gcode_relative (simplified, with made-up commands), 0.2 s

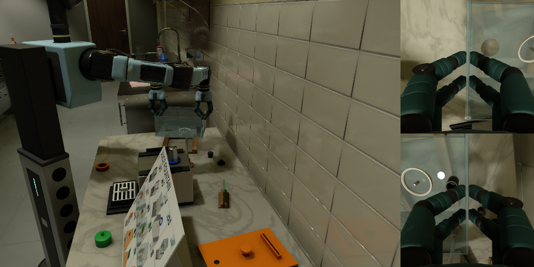R 577 -290 925, 0 0 -100, 51 -86 0, 0, tips 19 -7 130, 19 7 130, -19 6 130, -19 -7 130. L 458 -85 926, 0 -1 -100, 51 -86 1, 0, tips 19 7 130, 19 -6 130, -19 -6 129, -19 7 130. Base. Camera -579 -1184 1423, 73 58 -38, 62 -79 -1

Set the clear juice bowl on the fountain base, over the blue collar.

T1 G91 G1 X-18.9 Y19.6 Z27.1 A-0.1 B-0.2 C-8.9 S0.5
T2 G91 G1 X13.9 Y32.9 Z27.0 A-0.1 B-0.3 C-8.6 S0.0
